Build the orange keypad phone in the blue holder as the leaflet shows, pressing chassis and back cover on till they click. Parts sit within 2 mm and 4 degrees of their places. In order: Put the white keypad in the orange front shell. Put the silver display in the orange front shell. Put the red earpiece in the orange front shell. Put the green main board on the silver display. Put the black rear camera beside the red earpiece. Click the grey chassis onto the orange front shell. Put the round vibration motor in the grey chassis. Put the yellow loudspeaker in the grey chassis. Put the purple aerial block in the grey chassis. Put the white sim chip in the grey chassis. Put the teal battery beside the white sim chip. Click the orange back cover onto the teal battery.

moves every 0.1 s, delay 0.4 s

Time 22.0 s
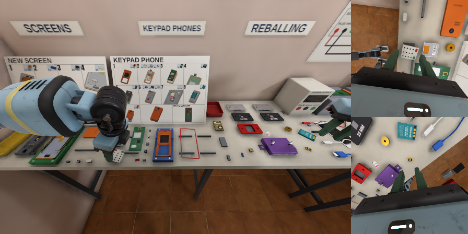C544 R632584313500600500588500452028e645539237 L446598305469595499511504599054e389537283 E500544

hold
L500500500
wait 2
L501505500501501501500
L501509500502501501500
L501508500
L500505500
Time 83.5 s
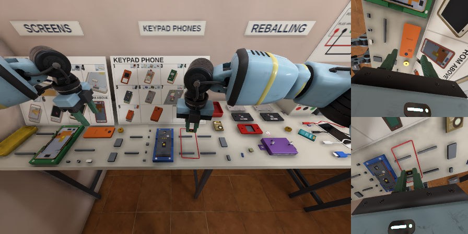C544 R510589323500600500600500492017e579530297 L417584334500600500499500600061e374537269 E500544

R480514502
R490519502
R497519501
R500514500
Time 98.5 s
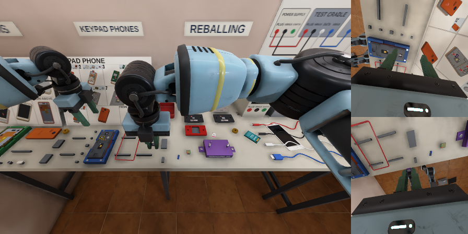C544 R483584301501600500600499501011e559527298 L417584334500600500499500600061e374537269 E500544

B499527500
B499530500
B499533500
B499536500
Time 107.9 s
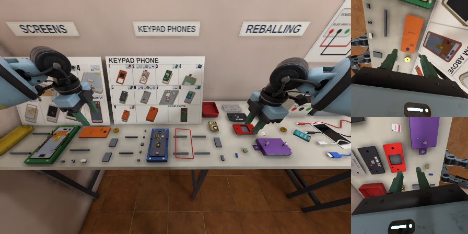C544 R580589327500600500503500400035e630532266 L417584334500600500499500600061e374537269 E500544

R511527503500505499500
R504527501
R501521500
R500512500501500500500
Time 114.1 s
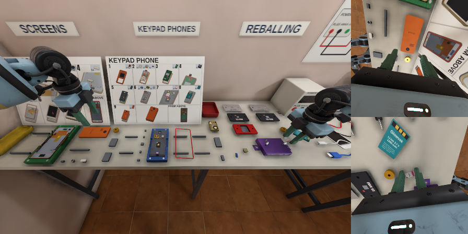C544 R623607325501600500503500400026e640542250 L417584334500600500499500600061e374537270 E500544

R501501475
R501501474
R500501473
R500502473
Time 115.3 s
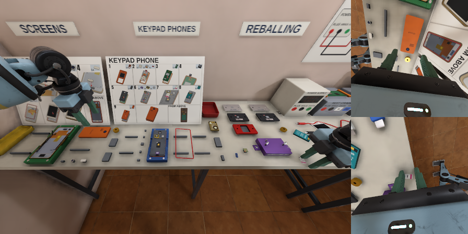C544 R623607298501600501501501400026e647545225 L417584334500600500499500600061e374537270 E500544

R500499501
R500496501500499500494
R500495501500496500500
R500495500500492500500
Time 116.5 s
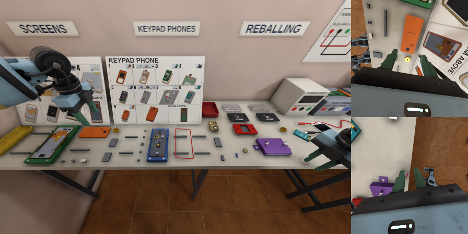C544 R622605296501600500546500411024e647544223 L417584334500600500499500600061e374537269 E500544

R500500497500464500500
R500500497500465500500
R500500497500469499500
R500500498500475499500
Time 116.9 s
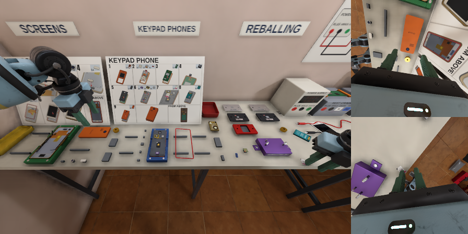C544 R623605295500600500584500446024e647544222 L417584334500600500499500600061e374537269 E500544

R500500499500485500500
hold
hold
R500501500500497500500
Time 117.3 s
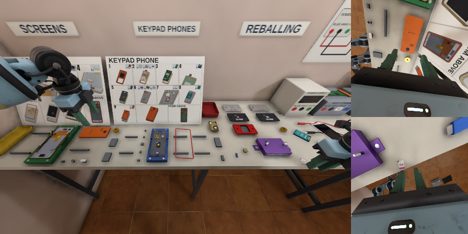C544 R622605294501600500599499490024e647544221 L417584334500600500499500600061e374537269 E500544

R500501499500494500500
R500500499500495500500
hold
hold
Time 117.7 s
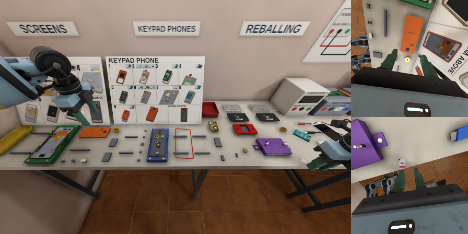C544 R622605294500600500600500496024e647544220 L417584334500600500499500600061e374537269 E500544

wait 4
R500495500500502500511
R500490501500505500500
R499491502500511500500
R499496503500519500500
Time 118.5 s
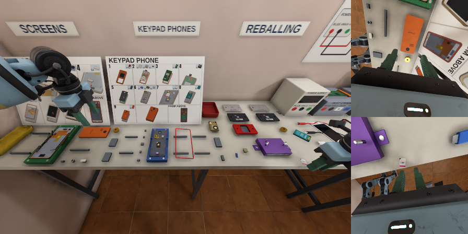C544 R622605293500600500600500501024e647544220 L417584334500600500499500600061e374537269 E500544

R499499503499527500500
R498500503499533500500
R497500504500535500500
R497500505501536501500
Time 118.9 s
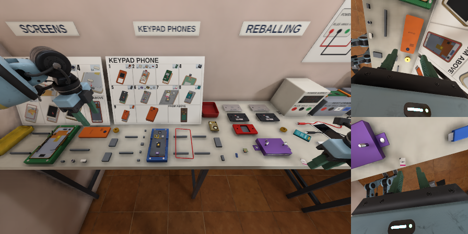C544 R622602294501600500599500489035e647544221 L417584334500600500499500600061e374537269 E500544

R498500505501537501500
R498500504500537500500
R498500504500537500500
R498500504500536501500
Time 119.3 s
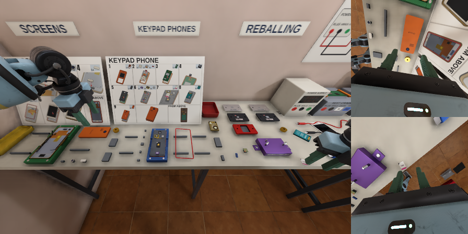C544 R621602296501600500582499443035e647544223 L417584334500600500499500600061e374537269 E500544

R498500504500536501500
R498500504500536500500
R498500504500533500500
R498500503500528500500
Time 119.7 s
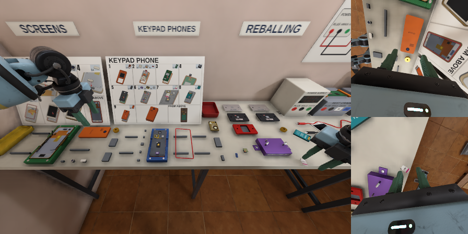C544 R620602297500600500539500408035e647544225 L417584334500600500499500600061e374537269 E500544

R499500503500520500500
R499500502500512500500
hold
hold
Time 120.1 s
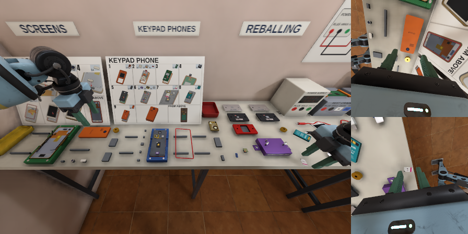C544 R620602299500600500489500401035e647544227 L417584334500600500499500600061e374537269 E500544

hold
hold
hold
hold
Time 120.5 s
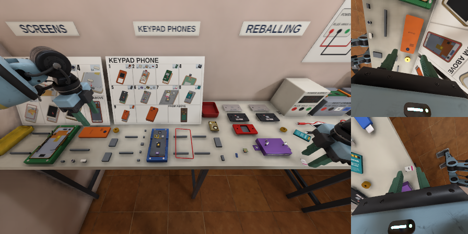C544 R619602300500600500474500403035e647544228 L417584334500600500499500600061e374537269 E500544

hold
R501508500500501500497
R501515500500501499500
R501514500500501499500
R500508500
hold
R500502500500500500494
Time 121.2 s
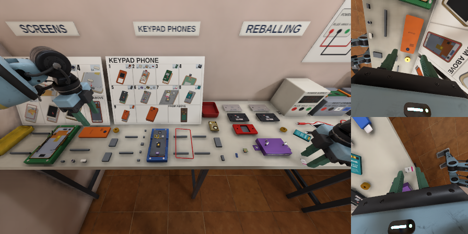C544 R620605300500600500473500404032e647545228 L417584334500600500499500600061e374537269 E500544

hold
R500502501501499500500
R500502501501492500500
R500502501500485500500
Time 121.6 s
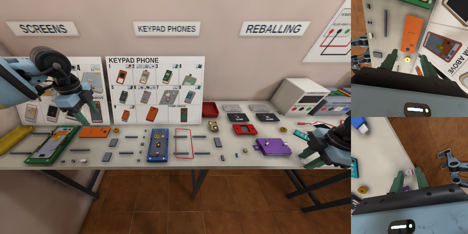C544 R619607300501600500473500404027e647545228 L417584334500600500499500600061e374537270 E500544

R501502501500482499500
R501502500500483499500
R501502495500489500500
R500502491
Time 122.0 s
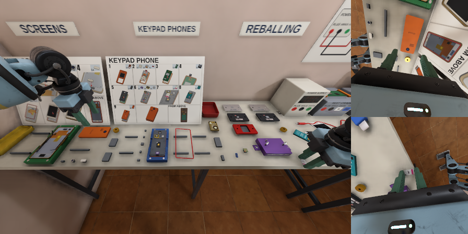C544 R619607300500600500484500401026e647545228 L417584334500600500499500600061e374537270 E500544

hold
R500501497500500500504
hold
hold
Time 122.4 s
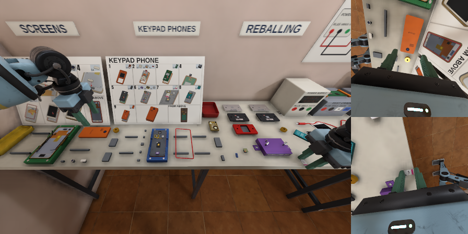C544 R619607298500600500500500400026e647545226 L417584334500600500499500600061e374537269 E500544

R501498500
R501496500500499499494
R500495501500497499500
R499496500500493500500
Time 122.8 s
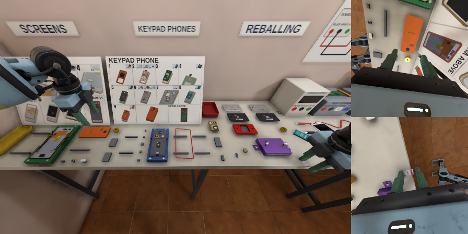C544 R619607297500600500501500400030e647545225 L417584334500600500499500600061e374537270 E500544

R500497499500485500500
R500499498499478500500
R500500497499471500500
R500500497500467500500
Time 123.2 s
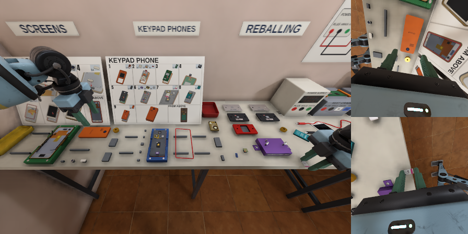C544 R619605297501600500506500400024e647545225 L417584334500600500499500600061e374537269 E500544

R500500497500465500500
R500500497500464500500
R500500497499464500500
R500500497499465500500
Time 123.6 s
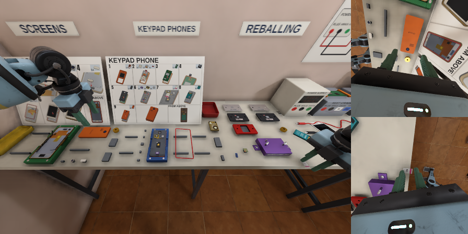C544 R619605296501600500545500411024e647544224 L417584334500600500499500600061e374537269 E500544

R500500497500465500500
R500500497500465499500
R500500497500469499500
R500500498500474500500
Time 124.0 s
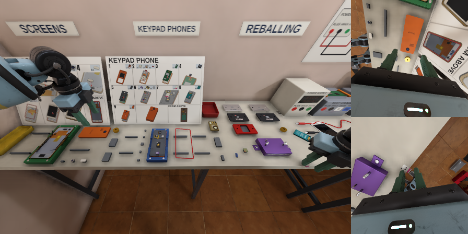C544 R619605295500600499584500446024e647544223 L417584334500600500499500600061e374537269 E500544

R500500499500482500500
R500500499500489500500
R500500499500495500500
hold
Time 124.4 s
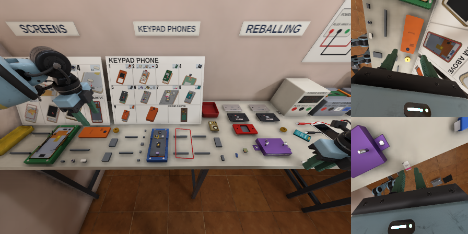C544 R619605294501600500600499490024e647544222 L417584334500600500499500600061e374537269 E500544

hold
hold
hold
hold
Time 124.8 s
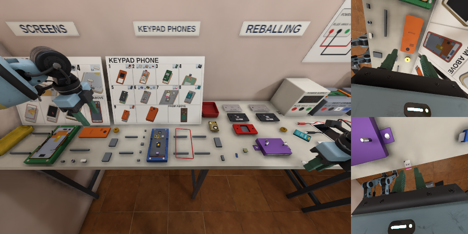C544 R619605293501600500600499500024e647544221 L417584334500600500499500600061e374537269 E500544

hold
hold
hold
hold
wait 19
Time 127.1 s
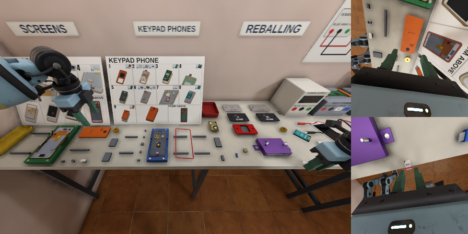C544 R619605293501600500600499500024e647544221 L417584334500600500499500600061e374537269 E500544

hold
hold
hold
hold
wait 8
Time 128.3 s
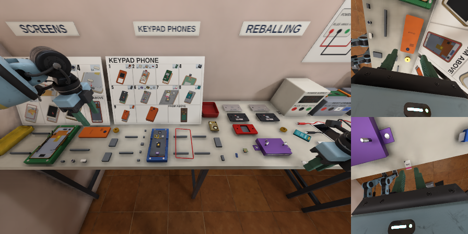C544 R619605293501600500600499500024e647544221 L417584334500600500499500600061e374537269 E500544

hold
hold
hold
hold
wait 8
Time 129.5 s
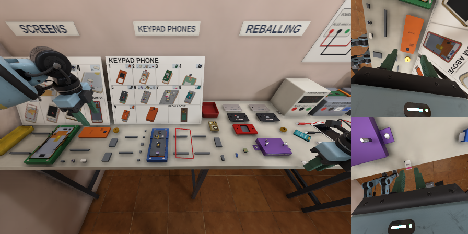C544 R619605293501600500600499500024e647544221 L417584334500600500499500600061e374537269 E500544

hold
hold
hold
hold
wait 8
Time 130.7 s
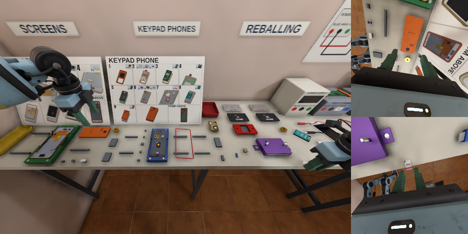C544 R619605293501600500600499500024e647544221 L417584334500600500499500600061e374537269 E500544

hold
hold
hold
hold
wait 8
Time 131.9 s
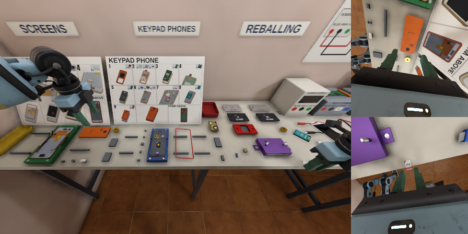C544 R619605293501600500600499500024e647544221 L417584334500600500499500600061e374537269 E500544

hold
R500503500500502500500
R499506500500504500500
R499506500500503500500
R500504500
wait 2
R500500500500500500488
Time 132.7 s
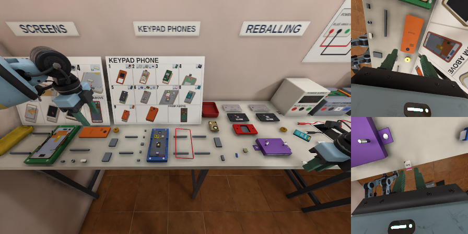C544 R619607293501600500600499497024e647544222 L417584334500600500499500600061e374537269 E500544

hold
hold
hold
R500498500
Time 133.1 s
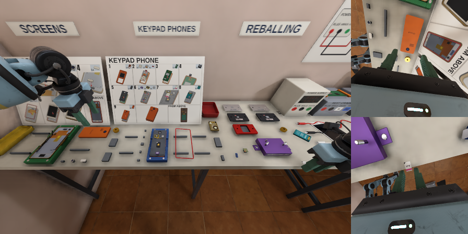C544 R619607293501600500600499496024e647544222 L417584334500600500499500600061e374537269 E500544

R500491500500500500497
R499482500
R496472500
R490466501
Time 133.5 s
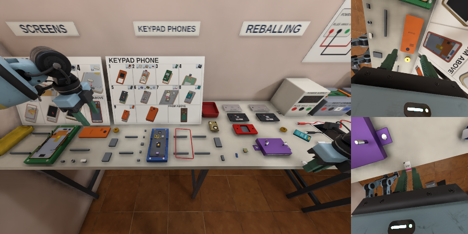C544 R619607293501600500600499496014e647544222 L417584334500600500499500600061e374537269 E500544

R479468502
R468475504
R457486506
R450496507
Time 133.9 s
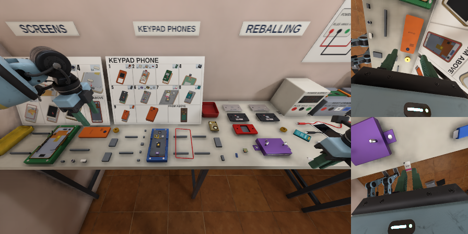C544 R617596294501600500600499496014e647543222 L417584334500600500499500600061e374537270 E500544

R447500507499499500500
R446500507e487503545
R446500507
R446500507500499501500
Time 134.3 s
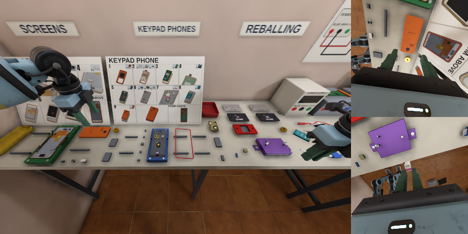C544 R600589296501600500600499496014e646545234 L417584334500600500499500600061e374537269 E500544

R446501507
R447500507
R447500507e467501545
R446500507500499500500e465499543
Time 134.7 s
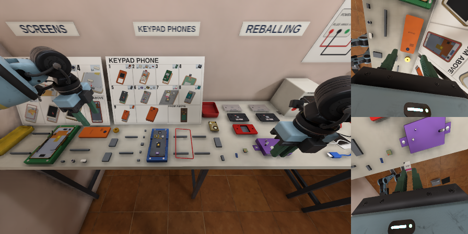C544 R576589298501600500600499498014e638547255 L417584334500600500499500600061e374537270 E500544

R446500507e460500541
R446500507e456501538
R446500507e454500534
R446500507500499501500e455499529
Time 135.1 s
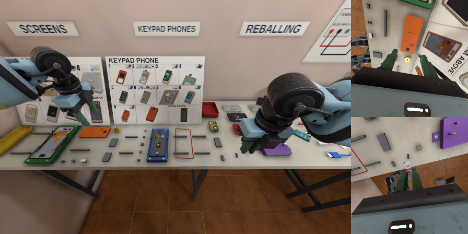C544 R553589301501600499600499498014e624547275 L417584334500600500499500600061e374537269 E500544

R446500507
R447500506
R447500506
R447500507501499501500
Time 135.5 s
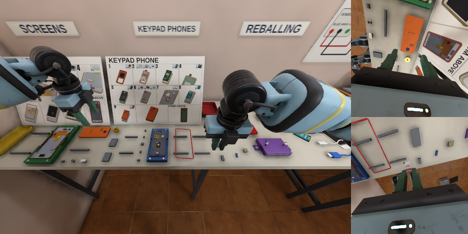C544 R530589304501600499600499499014e604547290 L417584334500600500499500600061e374537269 E500544

R447500507
R449500507500499500500
R455501506
R464505505
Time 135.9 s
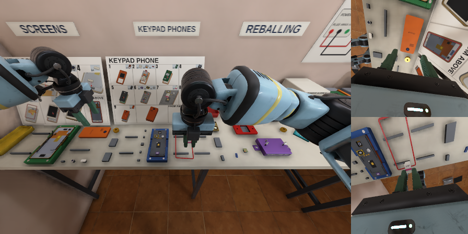C544 R506589307501600499600499500014e582547298 L417584334500600500499500600061e374538270 E500544

R477514503
R488523502
R496524501
R499519500
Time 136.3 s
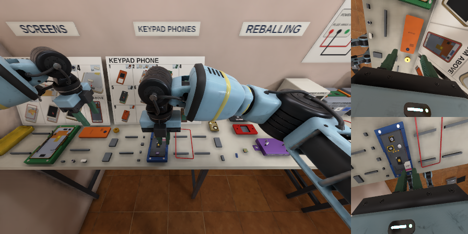C544 R487590309502600499600498501014e562546300 L417584334500600500499500600061e375538270 E500544

R500511500
hold
hold
hold
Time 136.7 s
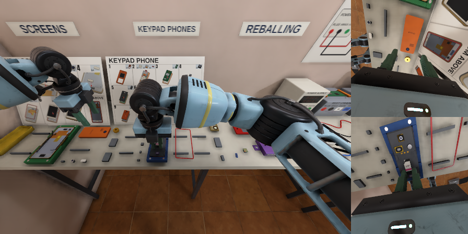C544 R484599310501600499600499501014e559551299 L417584334500600500499500600061e374538269 E500544

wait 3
R500501500
R500502500
hold
R500500500500500500504
hold
R500499500
